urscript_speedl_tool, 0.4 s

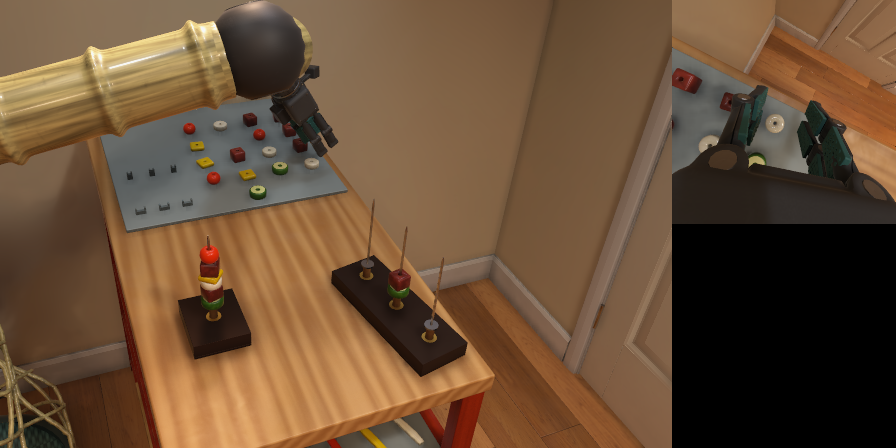R -3 724 1304, 43 86 27, 55 0 -84, 52. Base. Camera 803, 3 59 81, 100 -5 0

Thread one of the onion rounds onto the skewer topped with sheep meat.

speedl(in_tool([-0.002, -0.013, 0.010, 0.00, 0.00, 0.00]), a=5)
rq_move(137)
set_base([0.000, 0.000, 0.000])
